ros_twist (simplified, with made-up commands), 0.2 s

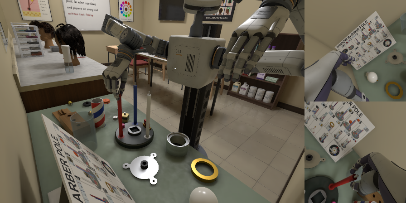R 592 -9 222, 1 2 -100, 98 18 1, 6, tips 8 32 124, 24 62 125, 7 45 69, -10 42 61, -22 41 56. L 520 360 383, 0 0 -100, -98 20 0, 96, tips 15 12 123, 21 -106 124, 4 -106 125, -13 -107 122, -28 -104 102. Base. Camera 932 446 470, -69 -58 -44, -66 75 5

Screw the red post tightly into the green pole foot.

right_twist: {linear: {x: 0.000, y: 0.000, z: 0.000}, angular: {x: 0.00, y: 0.00, z: 0.00}}
right_gripper: {position: 0.000}
right_thumb: {thumb_x: 0.019, thumb_y: 0.031, thumb_z: -0.001}
right_index: {index_x: -0.007, index_y: -0.032, index_z: -0.004}
right_middle: {middle_x: 0.000, middle_y: 0.000, middle_z: 0.000}
right_ring: {ring_x: 0.000, ring_y: 0.000, ring_z: 0.000}
right_little: {little_x: 0.000, little_y: 0.000, little_z: 0.000}
left_twist: {linear: {x: 0.000, y: 0.000, z: 0.000}, angular: {x: 0.00, y: 0.00, z: 0.00}}
left_gripper: {position: 0.096}
left_thumb: {thumb_x: 0.000, thumb_y: 0.000, thumb_z: 0.000}
left_index: {index_x: 0.000, index_y: 0.000, index_z: 0.000}
left_middle: {middle_x: 0.000, middle_y: 0.000, middle_z: 0.000}
left_ring: {ring_x: 0.000, ring_y: 0.000, ring_z: 0.000}
left_little: {little_x: 0.000, little_y: 0.000, little_z: 0.000}
cmd_vel: {linear: {x: 0.000, y: 0.000}, angular: {z: 0.00}}
